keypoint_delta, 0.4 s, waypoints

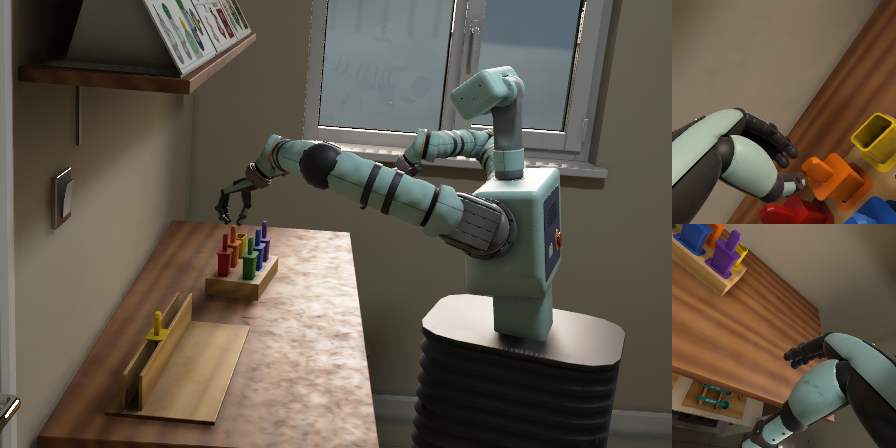R 160 526 2169, 0 100 0, -93 0 36, 81, tips 13 -10 103, 18 89 104, 3 90 105. L -199 534 1975, -5 100 0, 98 5 -21, 15, tips 12 -25 104, 20 -52 105, 5 -52 105. Base. Camera 691, 2 26 97, 100 -8 0

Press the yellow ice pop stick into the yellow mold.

R500500499t500500500 L485477411507499498498500499t500501500i500498500m501498500 B500500500
